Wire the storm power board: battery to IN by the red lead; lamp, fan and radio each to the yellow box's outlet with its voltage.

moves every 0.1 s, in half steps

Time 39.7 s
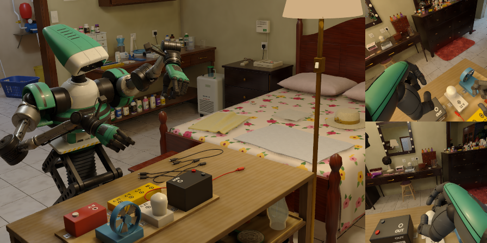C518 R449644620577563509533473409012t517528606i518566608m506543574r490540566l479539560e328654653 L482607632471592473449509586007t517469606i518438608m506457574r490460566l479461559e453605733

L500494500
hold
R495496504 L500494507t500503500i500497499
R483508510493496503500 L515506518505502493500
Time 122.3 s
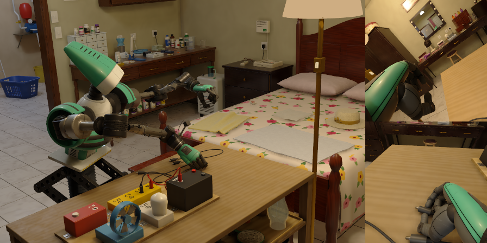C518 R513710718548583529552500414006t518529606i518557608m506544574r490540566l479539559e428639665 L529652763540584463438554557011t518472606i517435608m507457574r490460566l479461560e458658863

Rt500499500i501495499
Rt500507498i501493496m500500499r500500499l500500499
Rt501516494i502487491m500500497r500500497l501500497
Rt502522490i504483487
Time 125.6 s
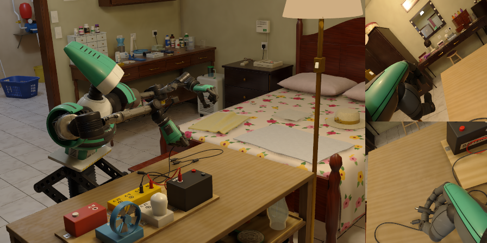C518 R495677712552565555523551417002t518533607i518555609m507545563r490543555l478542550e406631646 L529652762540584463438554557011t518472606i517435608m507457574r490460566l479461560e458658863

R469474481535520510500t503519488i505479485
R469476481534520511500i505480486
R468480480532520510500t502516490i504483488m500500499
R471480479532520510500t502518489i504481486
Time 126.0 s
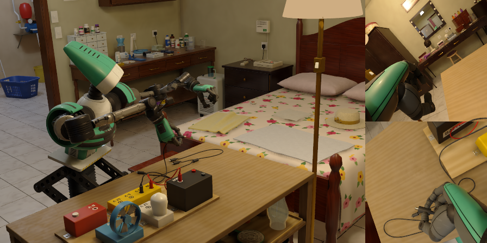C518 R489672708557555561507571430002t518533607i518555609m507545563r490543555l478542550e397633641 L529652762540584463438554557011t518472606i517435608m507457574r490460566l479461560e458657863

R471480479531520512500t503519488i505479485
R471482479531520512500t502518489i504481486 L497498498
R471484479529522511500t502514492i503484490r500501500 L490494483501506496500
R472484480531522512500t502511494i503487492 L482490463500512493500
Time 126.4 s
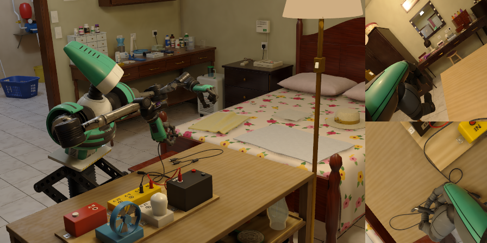C518 R483668704563546563491584447002t518533607i519555609m507545562r490543555l478542550e389635638 L529651761540584463440555558011t518472606i517435608m507457574r490460566l479461560e459658863

R473484479531522512500t501510495i502488493 L473492442501518488500
R472484478531522512500t502511494i503487492 L465498429503522485500
R472486478528522512500t501510494 L458502417504526483500
R473486476528522512500m500500501 L456504410503528482500
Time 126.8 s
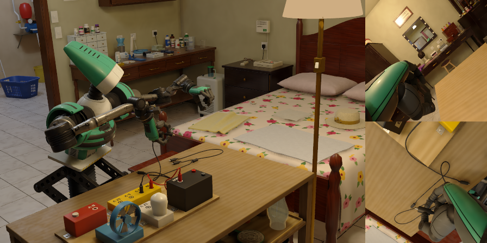C518 R477664700570538561476592469002t518533607i518555609m507545562r490544555l478542550e381638635 L522651747542581458455559567011t518472606i517435608m507457574r490460566l479461560e465662856

R475486477530522514500i503488493 L455508407502528480500
R475486477530522514500 L455510407502528480500e534520445
R473488476528524512500t501511494i503487492 L454512406503530482500e533516443
R474488474528524512500t501510495i503488493 L454512406503530482500e531516439
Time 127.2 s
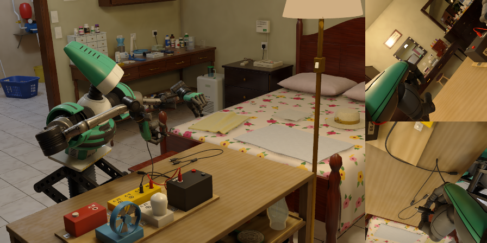C518 R473662695575534556465593491002t518533607i518555609m507545563r490544555l478542550e373640634 L514652729544576452475561575011t518472606i517435608m507457574r490460566l479461560e472666844

R474488474528524512500 L455512407503528482500
R475490473528524512500 L455512407503528482500
R475492473528524512500 L455514407503528482500
R476490471528524515500 L455516407503528482500
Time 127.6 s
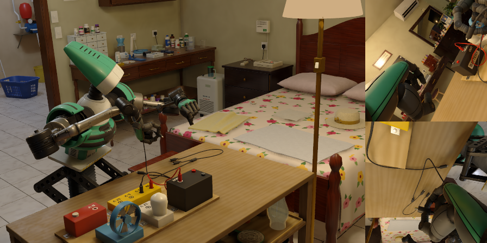C518 R467659689583530547457588519002t518533607i518555609m507545563r490544555l478542550e364643633 L503655707542572445502560580011t518472606i517435608m507457574r490460566l479461560e478669830

R476490471528524515500 L455516407501528481500
R476492471527524514500 L455518407501530481500
R476494471525524513500 L455518407504530481500
R476492468527524514500 L455518407504528481500
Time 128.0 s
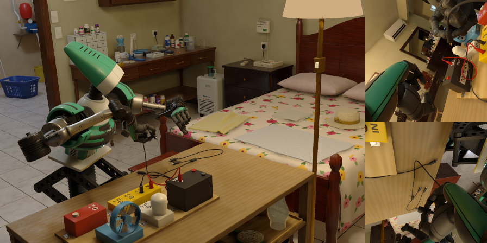C518 R462658682587531538454577544002t518533607i518555609m507545563r490544555l478542550e356645634 L494659687539568438527556578011t518472606i517435608m507457574r490460566l479461560e481669814

R477494467528526512500 L457520408503528482500
R477496467527526514500 L459522412502528484500
R477496467525526513500 L464522423502524484500
R478496462525526513500 L468522434500522486500e493488441
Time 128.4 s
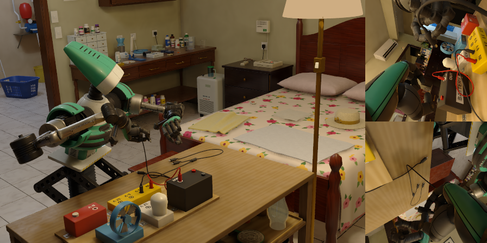C518 R458657675590533527457562566002t518533607i518555609m507545563r490544555l478542550e348647636 L486664668535565432549550572011t518472606i517435608m507457574r490460566l479461560e481667798

R479496461525526513500 L475524448501516488500
R480498459525526513500 L484522464500512493500
R478502458525526513500 L491516481
R478502455525526513500 L497504493500502500500
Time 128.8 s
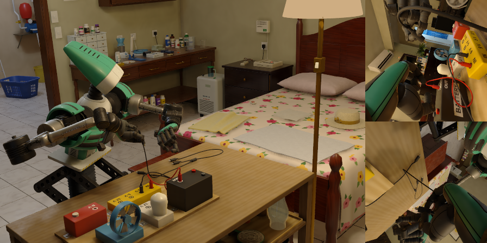C518 R454657667591537517465547581002t518533607i518555609m507545563r490544555l478542550e341649638 L482668660532563429558546567011t518472606i517435608m507457574r490460566l479461560e479667790

R479504451525528513500e469514512
R479508446525528513500e472514512
R480512442525528513500e472512512
R479516439524528512500e472510512
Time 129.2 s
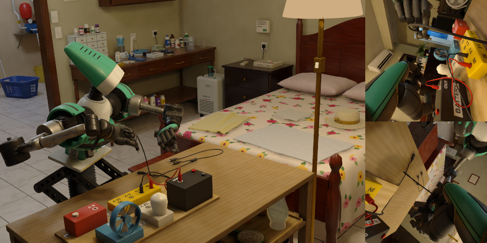C518 R449659654589545505481526595002t518533607i518555609m507545563r490544555l478542550e335651641 L482668660532563429558546567011t518472606i517435608m507457574r490460566l479461560e479667790

R480524432524528512500e476510513
R480534425524528512500
R482548418524526512500
R484560418520524509500
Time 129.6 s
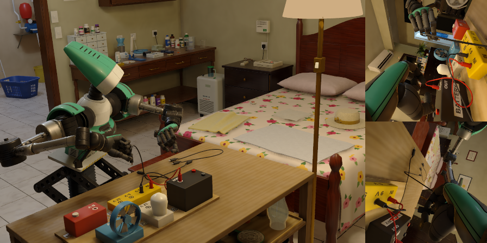C518 R445666638585552496499508600002t518533607i519555609m507545563r490544555l478542550e331653643 L482668660532563429558546567011t518472606i517435608m507457574r490460566l479461560e479667790

R490568431515518506500
R495570448509512504500
R500562466505506503500
R502550480
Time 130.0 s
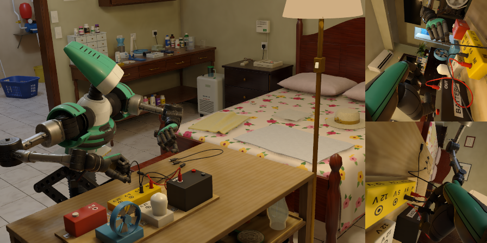C518 R443680626583556493509500600002t518533607i519555609m507545563r490544555l478542550e331652643 L482668660532563429558546567011t518472606i517435608m507457574r490460566l479461560e479667790

R503530492
hold
hold
hold
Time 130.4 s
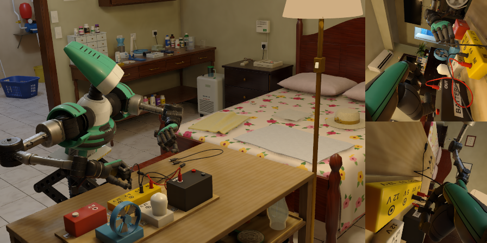C518 R444684625583556493509500600002t518533607i519555609m507545563r490544555l478542550e332652642 L482668660532563429558546567011t518472606i517435608m507457574r490460566l479461560e479667790

hold
R498504506503500495500
R499512509507500493500
R497520508507500493500e494510501
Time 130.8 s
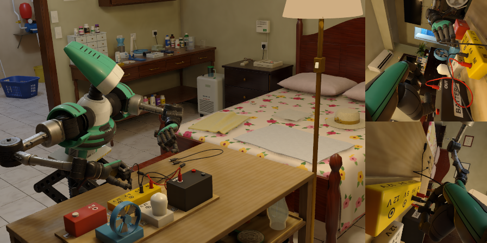C518 R444685626584554494509497600002t518533607i519555609m507545563r490544555l478542550e331653643 L482668660532563429558546567011t518472606i517435608m507457574r490460566l479461560e479667790

R498526506506500495500
R498522503
R499516502
R500508500
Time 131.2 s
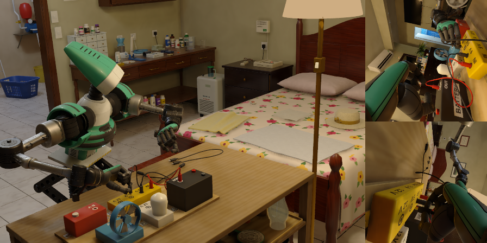C518 R443690627585552495509494599002t518533607i519555609m507545563r490544555l478542550e330654643 L482668660532563429558546567011t518472606i517435608m507457574r490460566l479461560e479667790

hold
hold
hold
hold
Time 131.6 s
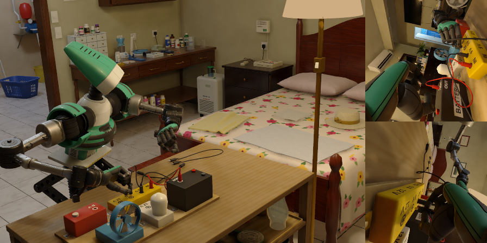C518 R443690627585552495509494599002t518533607i519555609m507545563r490544555l478542550e331654643 L482668660532563429558546567011t518472606i517435608m507457574r490460566l479461560e479667790

R499500502
R500502500
R500506500
R500506500
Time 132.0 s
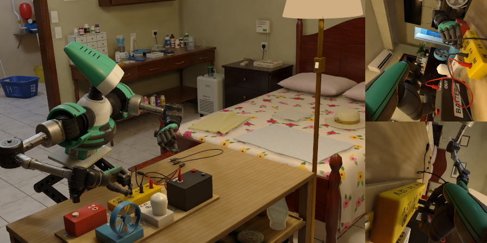C518 R443691627585552495509494599002t518533607i519555609m507545563r490544555l478542550e331654643 L482668660532563429558546567011t518472606i517435608m507457574r490460566l479461560e479667790

R500506500
R500506500
R499508502
R500510503
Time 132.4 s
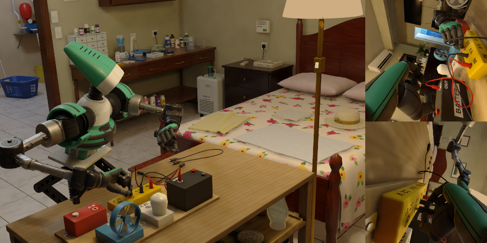C518 R443692627585552495509494599002t517533607i519555609m507545563r490544555l478542550e331654643 L482668660532563429558546567011t518472606i517435608m507457574r490460566l479461560e479667790

Rt503512493i503486491l500500501
Rt503514492i503484490
Rt504516491i504483488
Rt504518489i504481486
